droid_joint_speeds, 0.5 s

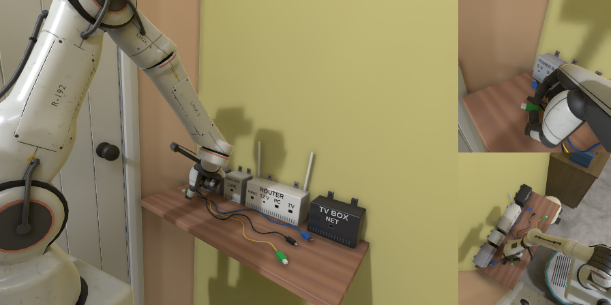R joints 16 17 125 -84 -46 98, 595 44 865, 1 42 -91, 95 26 14, 2, tips 24 50 154, 27 82 157, 9 64 88, -14 62 79, -32 59 72. Torso joints 453. Base. Camera -111 -432 1228, 88 41 -23, 44 -90 5

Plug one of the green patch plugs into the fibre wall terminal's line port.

[-0.07, -0.16, 0.33, 1.09, 0.33, -0.68, 1.00, 0.000, 0.002, -0.002, 0.000, 0.000, 0.000, 0.000, 0.000, 0.000, 0.000, 0.000, 0.000, 0.000, 0.000, 0.000, 0.000, 0.000, 0.000, 0.000]
